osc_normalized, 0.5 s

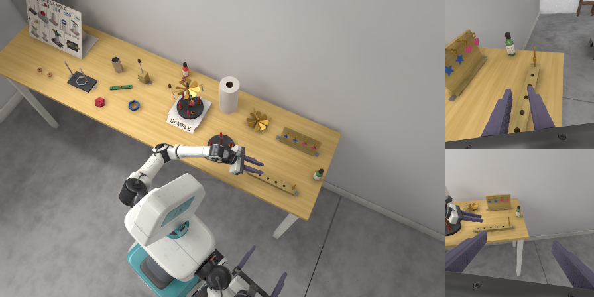R 197 -336 404, 85 9 -53, 5 -99 -9, 128. L 554 -44 120, 50 -65 -58, -79 -61 0, 30. Base. Camera -15 -285 1642, 31 27 -91, 68 -73 2

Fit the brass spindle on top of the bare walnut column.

[0.000, 0.000, 0.000, 0.000, 0.000, 0.000, -1.00, 0.209, -0.676, -0.163, -0.002, -0.001, -0.167, 0.53, 0.000, 0.000, 0.000]
